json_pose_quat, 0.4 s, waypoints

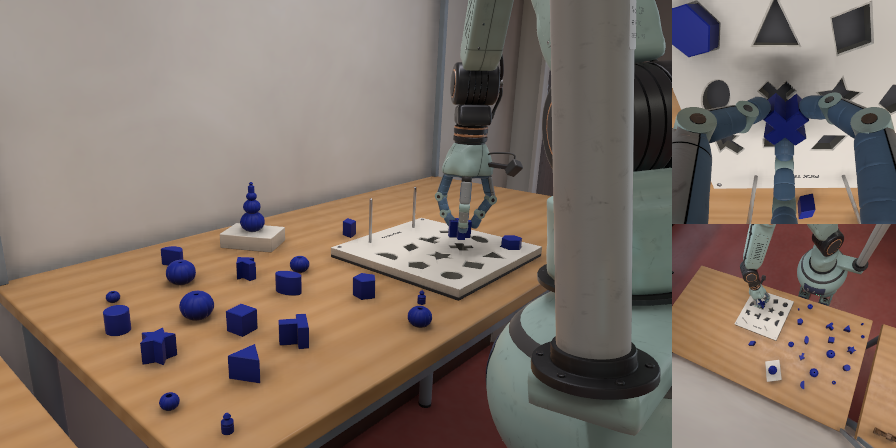R 304 -262 72, 0 1 -100, 50 87 1, 30, tips 0 -21 146, 20 12 146, -20 12 146. Base. Camera -219 616 365, 67 -69 -29, -72 -70 0
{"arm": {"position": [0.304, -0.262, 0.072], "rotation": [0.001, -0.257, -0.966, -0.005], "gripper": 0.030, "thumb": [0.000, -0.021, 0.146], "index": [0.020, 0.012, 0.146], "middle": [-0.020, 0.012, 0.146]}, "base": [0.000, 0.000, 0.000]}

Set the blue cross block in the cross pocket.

{"arm": {"position": [0.304, -0.270, 0.063], "rotation": [-0.001, -0.257, -0.966, 0.000], "gripper": 0.016, "thumb": [0.000, -0.014, 0.143], "index": [0.011, 0.006, 0.142], "middle": [-0.011, 0.006, 0.142]}, "base": [-0.001, 0.000, 0.000]}
